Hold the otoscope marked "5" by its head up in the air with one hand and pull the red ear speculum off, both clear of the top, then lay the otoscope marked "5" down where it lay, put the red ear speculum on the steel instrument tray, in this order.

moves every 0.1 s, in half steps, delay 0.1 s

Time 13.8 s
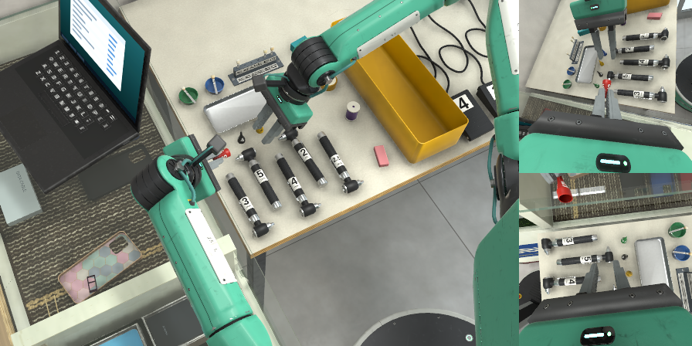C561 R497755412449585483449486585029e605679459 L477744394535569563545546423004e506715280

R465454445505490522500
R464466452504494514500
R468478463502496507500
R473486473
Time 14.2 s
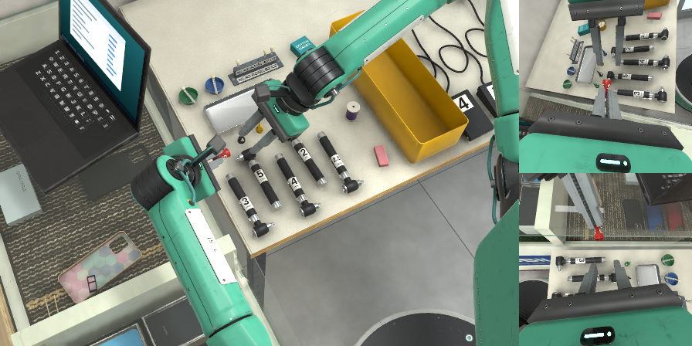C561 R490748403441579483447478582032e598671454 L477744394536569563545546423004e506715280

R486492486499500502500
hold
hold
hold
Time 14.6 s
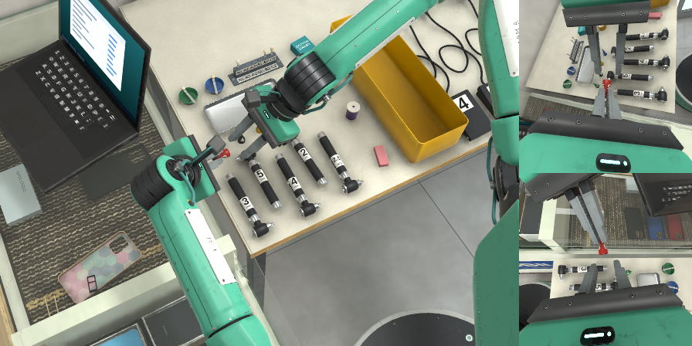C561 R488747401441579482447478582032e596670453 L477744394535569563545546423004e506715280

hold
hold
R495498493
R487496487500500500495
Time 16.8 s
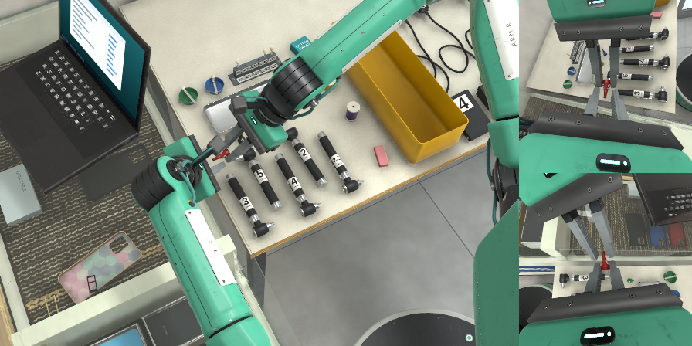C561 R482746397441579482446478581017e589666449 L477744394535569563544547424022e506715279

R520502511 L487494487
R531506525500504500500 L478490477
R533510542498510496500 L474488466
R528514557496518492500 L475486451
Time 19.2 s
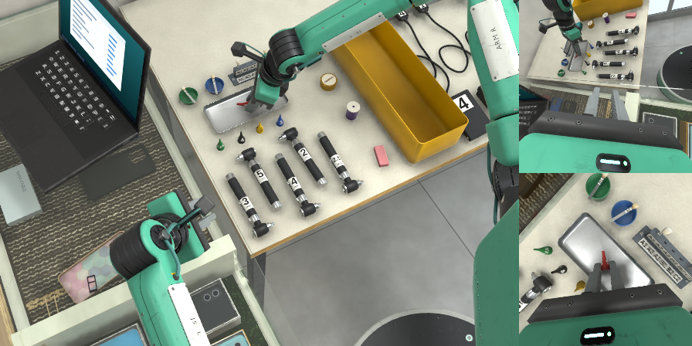C561 R493781450463593505513500599017e592681457 L474737364535569563544547424022e499713248

hold
R501496498500500500516
hold
hold
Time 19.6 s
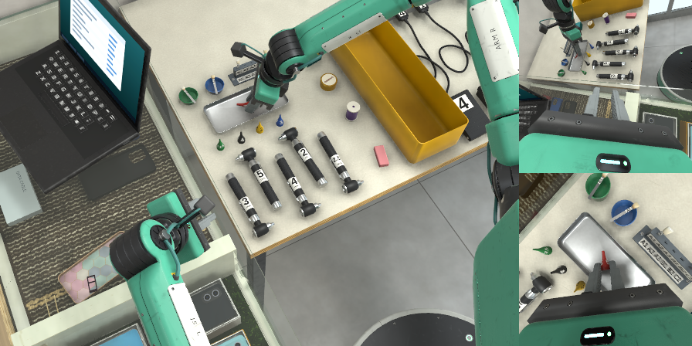C561 R493781450463593505513500599033e592681457 L474737364535569563544547424022e499713248

hold
R504490498
R507480498
R511462496
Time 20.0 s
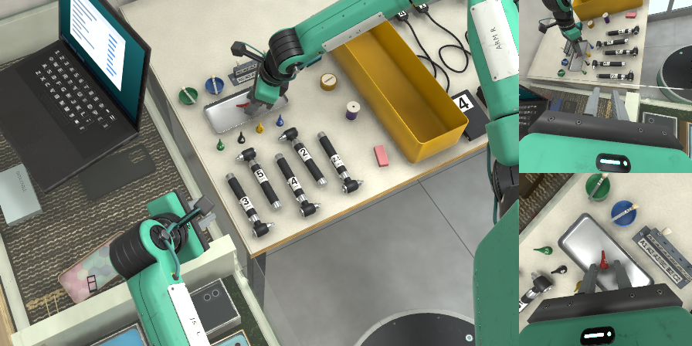C561 R493779450463593505512500599033e593680457 L474737364535569563544547424022e499713248

R514442496
R517426495e539492503
R519418495
R519420495
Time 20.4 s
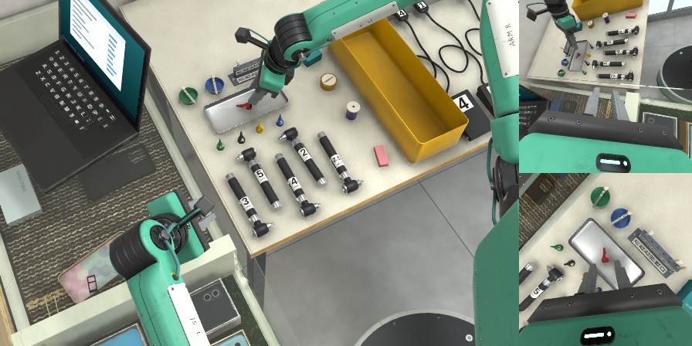C561 R496766449463593505512500599033e602678458 L474737364535569563544547424022e499713248

R518424497
R515438497
R511456496
R507476498
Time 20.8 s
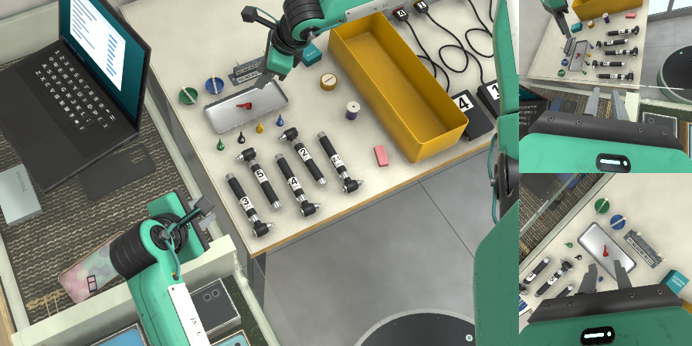C561 R499753449463593505512500599033e609676458 L474737364535569563544547424022e499713248

R504488498
hold
hold
hold
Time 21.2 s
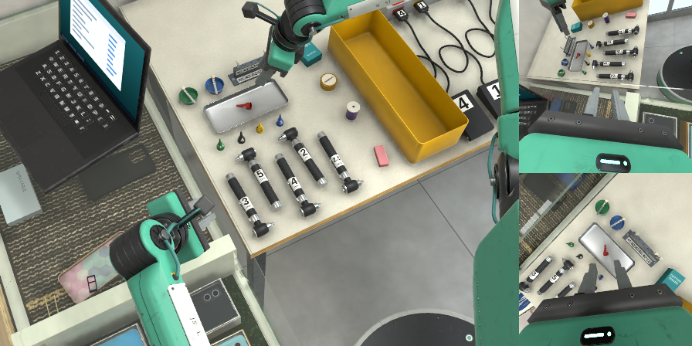C561 R499752449463593505512500599033e609676458 L474737364535569563544547424022e499713248

hold
hold
hold
hold
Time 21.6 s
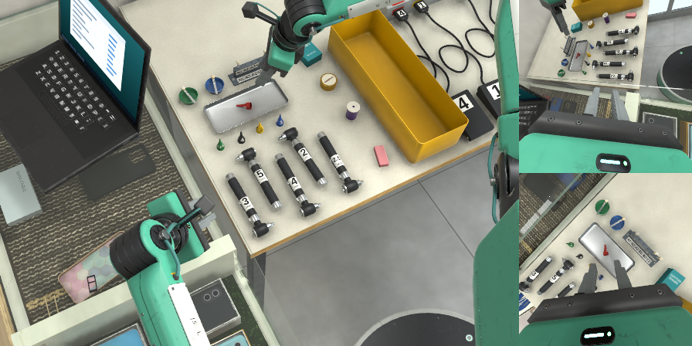C561 R499752449463593505512500599033e609676458 L474737364535569563544547424022e499713248

hold
hold
hold
hold
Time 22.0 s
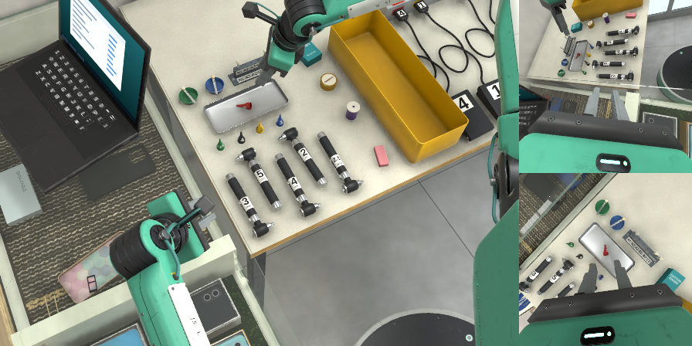C561 R499752449463593505512500599033e609676458 L474737364535569563544547424022e499713248

done
